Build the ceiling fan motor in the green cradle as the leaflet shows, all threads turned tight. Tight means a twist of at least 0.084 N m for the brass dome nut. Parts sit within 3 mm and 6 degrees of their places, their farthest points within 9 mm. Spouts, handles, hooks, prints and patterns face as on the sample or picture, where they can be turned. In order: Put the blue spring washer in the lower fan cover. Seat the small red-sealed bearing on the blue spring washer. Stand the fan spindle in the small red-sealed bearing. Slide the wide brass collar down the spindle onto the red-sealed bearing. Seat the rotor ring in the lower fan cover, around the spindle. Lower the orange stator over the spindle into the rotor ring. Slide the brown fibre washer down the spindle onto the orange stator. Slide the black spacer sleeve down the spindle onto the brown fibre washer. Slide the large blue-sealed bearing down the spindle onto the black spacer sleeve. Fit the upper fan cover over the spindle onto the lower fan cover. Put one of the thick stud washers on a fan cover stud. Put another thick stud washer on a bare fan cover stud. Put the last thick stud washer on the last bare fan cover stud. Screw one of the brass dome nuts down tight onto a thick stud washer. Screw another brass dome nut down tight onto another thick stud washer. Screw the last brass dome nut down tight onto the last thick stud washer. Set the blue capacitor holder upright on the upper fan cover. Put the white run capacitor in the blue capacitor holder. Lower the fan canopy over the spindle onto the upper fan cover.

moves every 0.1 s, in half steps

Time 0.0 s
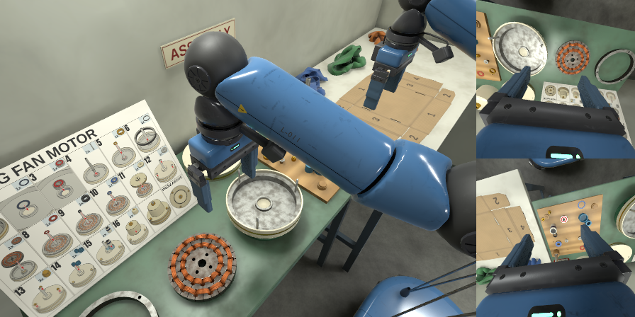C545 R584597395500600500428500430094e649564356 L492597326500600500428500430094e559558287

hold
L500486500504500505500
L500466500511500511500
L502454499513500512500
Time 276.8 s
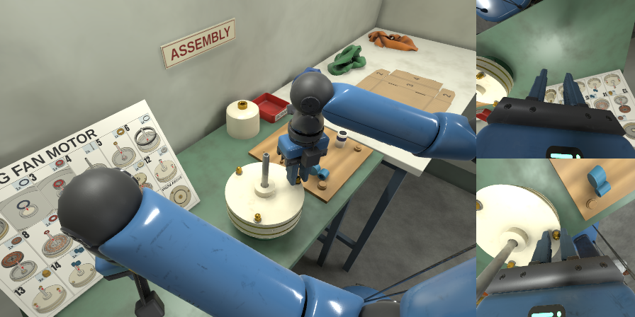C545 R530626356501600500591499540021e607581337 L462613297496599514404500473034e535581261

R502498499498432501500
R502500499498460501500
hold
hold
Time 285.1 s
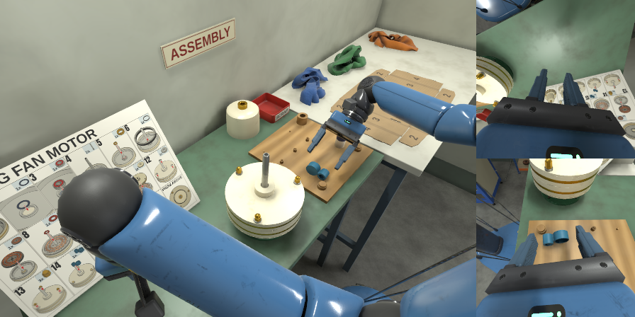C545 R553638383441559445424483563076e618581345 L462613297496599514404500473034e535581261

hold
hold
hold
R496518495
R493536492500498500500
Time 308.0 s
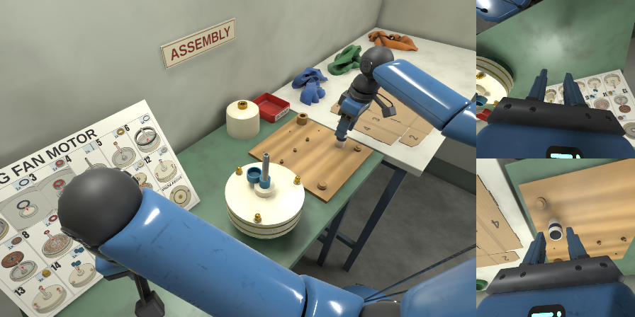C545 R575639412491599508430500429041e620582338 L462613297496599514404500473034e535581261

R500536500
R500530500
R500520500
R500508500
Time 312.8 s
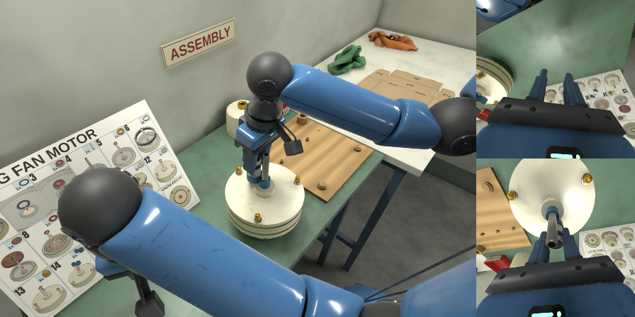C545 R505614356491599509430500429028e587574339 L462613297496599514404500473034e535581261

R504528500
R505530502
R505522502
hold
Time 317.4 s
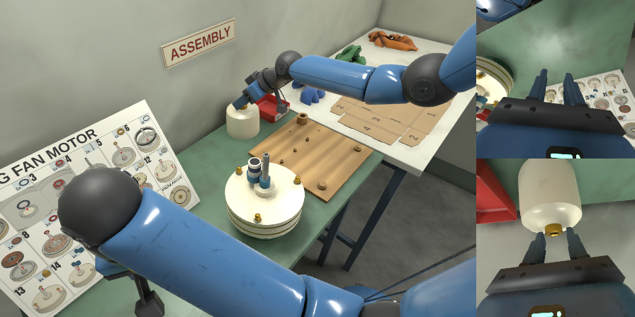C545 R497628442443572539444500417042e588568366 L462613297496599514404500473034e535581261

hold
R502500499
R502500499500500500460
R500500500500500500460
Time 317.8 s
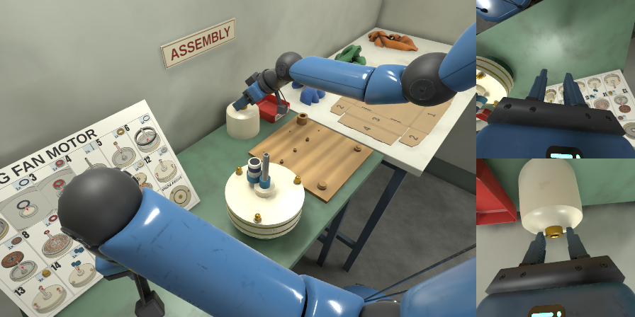C545 R497629442442572539444499417042e588568366 L462613297496599514404500473034e535581261

R500500500500500500460
hold
R499500498500500500469
hold
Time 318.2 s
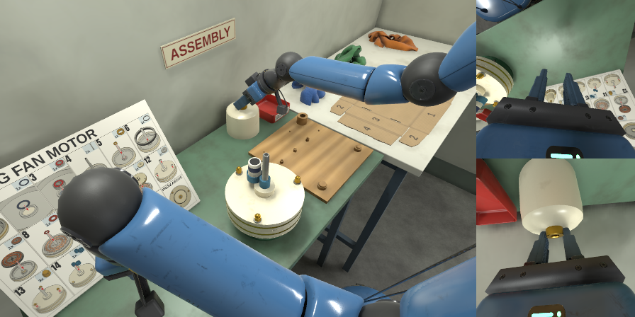C545 R497629442442572539444499417031e588568366 L462613297496599514404500473034e535581261

hold
hold
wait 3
R501486497
R502470493
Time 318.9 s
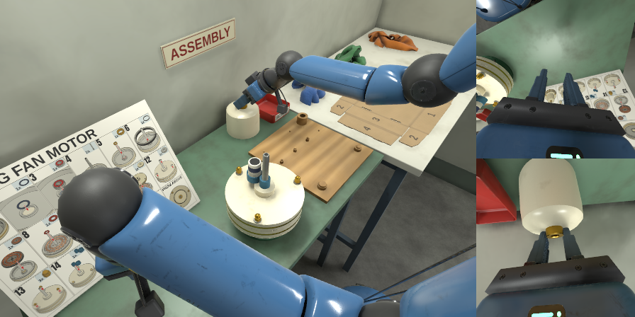C545 R497627441443572539444499417031e588568366 L462613297496599514404500473034e535581261

R504454477
R505444457500498500500
R509434439500496500500
R509426426500496500500
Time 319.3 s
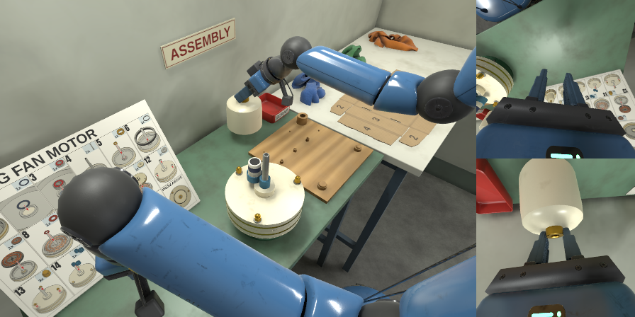C545 R498614431442572537445499416031e593573359 L462613297496599514404500473034e534581261

R509424422500496500500
R509424422500496500500
R509426422500496500500
R510428419500496500500
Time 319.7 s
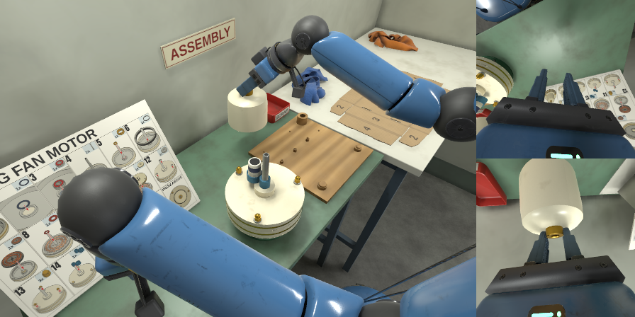C545 R500599416441572536447500415031e598577350 L462613297496599514404500473034e534581261

R509428417500494500500
R509428417
R508426420498496501500
R508426420498494501500
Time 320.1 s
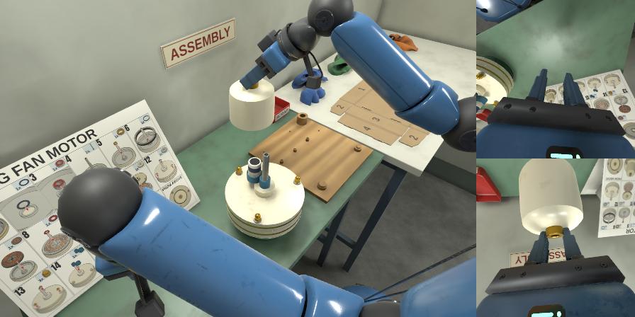C545 R503581395440572534450499413031e600578345 L462613297496599514404500473034e534581261

R508430418499494498500
R510438413499494498500
R511452404500494500500
R512468397500494500500
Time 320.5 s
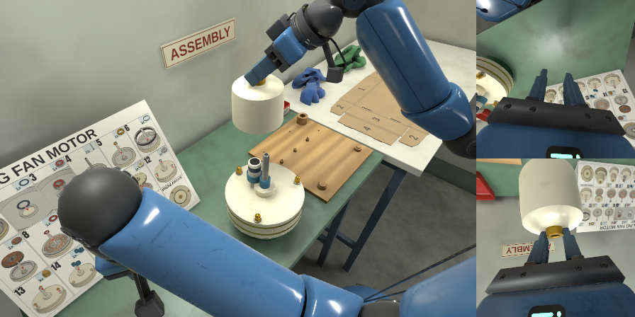C545 R505569376439573531454500411031e599579341 L462613297496599514404500473034e534581261

R514482394500494500500
R512490397501492502500
R510500413
R508506435498496501500
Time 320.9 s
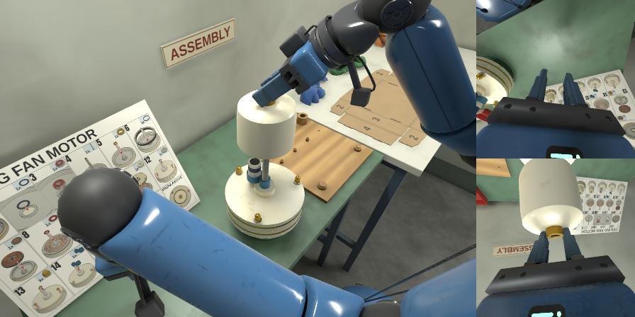C545 R508568355437572529458500409031e603580335 L462613297496599514404500473034e535581261

R504516464498496501500
R501520487
hold
R500504500
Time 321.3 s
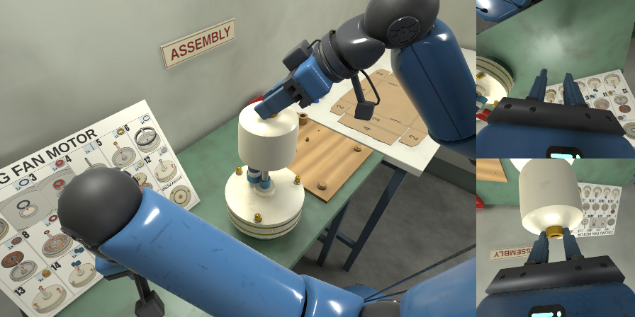C545 R509571352437572528459499409031e606581334 L462613297496599514404500473034e535581261

R500500500
hold
hold
R500520500
R500540500502500499500
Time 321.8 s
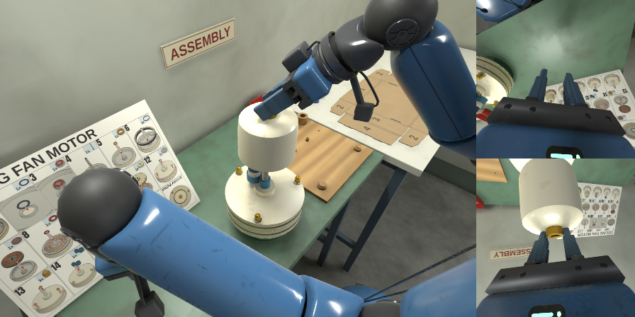C545 R508573352437572528459499409031e608581334 L462613297496599514404500473034e535581261

R500552500
R501558497
R501560497
R499558498
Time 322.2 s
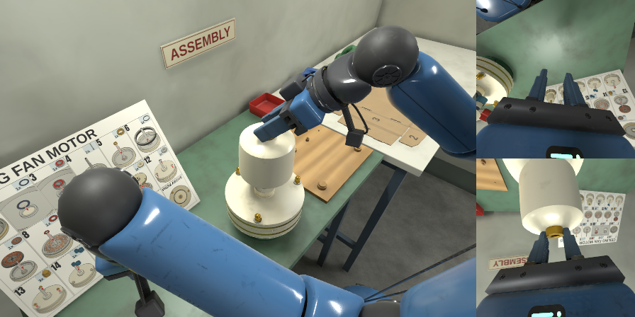C545 R508585352437572529459500409031e615582333 L462613297496599514404500473034e535581261

R500550500
R502538499
R502528499
R500518500
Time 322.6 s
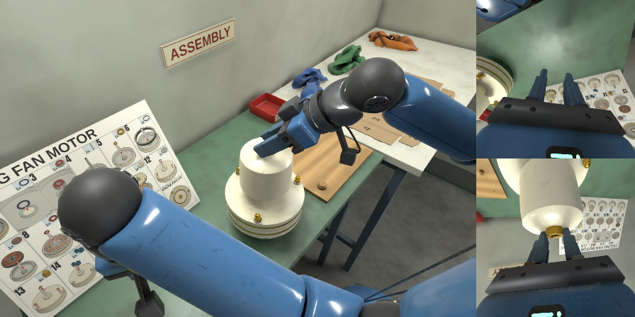C545 R508595352437572528459500409031e620582333 L462613297496599514404500473034e535581261

R500508500
hold
hold
R502512499
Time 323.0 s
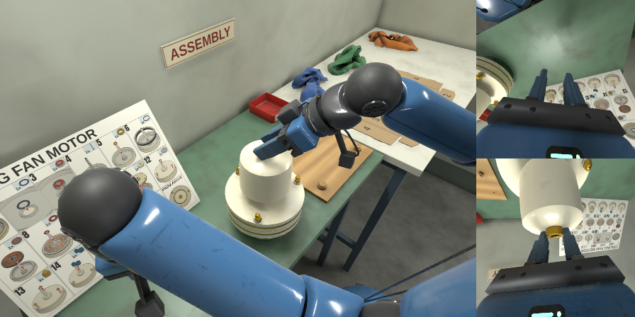C545 R508596352437572528459500409031e620582333 L462613297496599514404500473034e535581261

R502524499
R502528499
R500524500
R500518500
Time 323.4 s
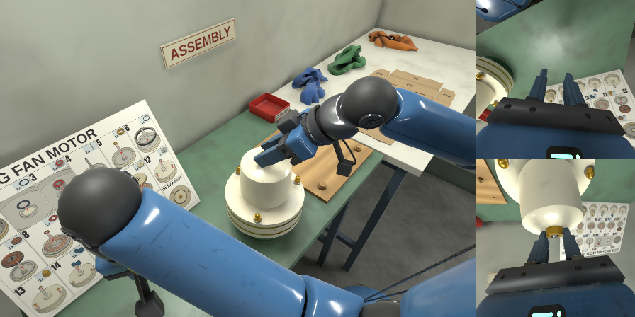C545 R508602352437572528459500409031e622582333 L462613297496599514404500473034e535581261

R500514500
hold
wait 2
R502502499500500500513
hold
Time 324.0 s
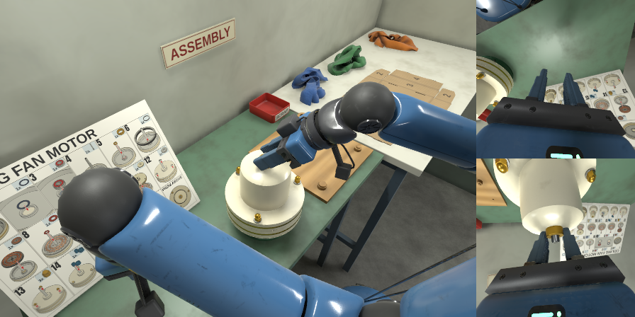C545 R508603352437572528459500409031e623582333 L462613297496599514404500473034e535581261

hold
hold
hold
R500500500
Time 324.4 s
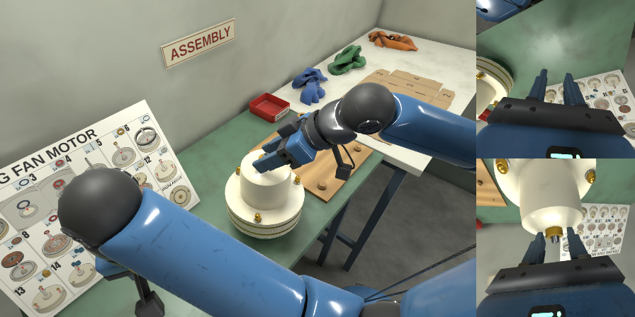C545 R509603352437572528459500409044e623582333 L462613297496599514404500473034e535581261

R511492496
R531478486
R552466478
R567460473
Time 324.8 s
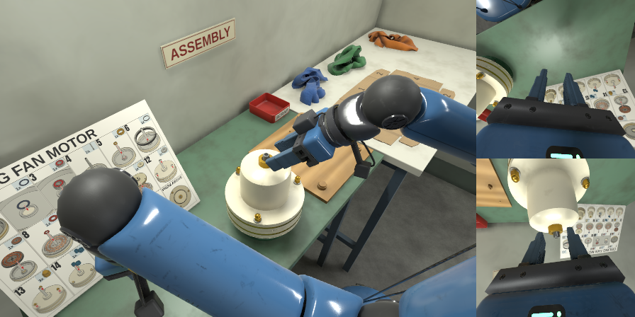C545 R517598348437572528459500409044e628582333 L462613297496599514404500473034e535581261

R582462473
R594466477
R589474481
R570482487
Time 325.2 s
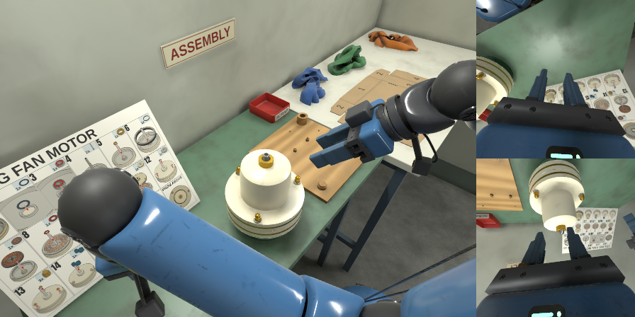C545 R536591343437572528459500409044e645580336 L462613297496599514404500473034e534581261

R542488493
R516496496
hold
hold
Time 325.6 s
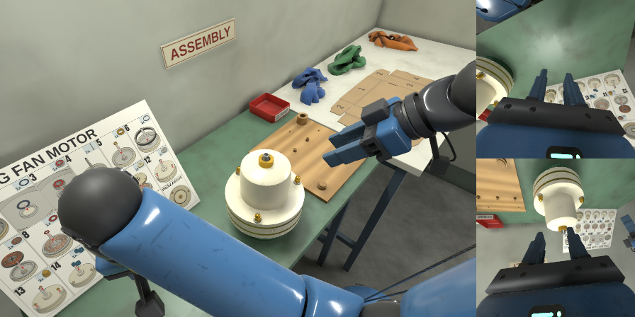C545 R539590343437572528459500409044e650578337 L462613297496599514404500473034e535581261

hold
hold
hold
hold
hold
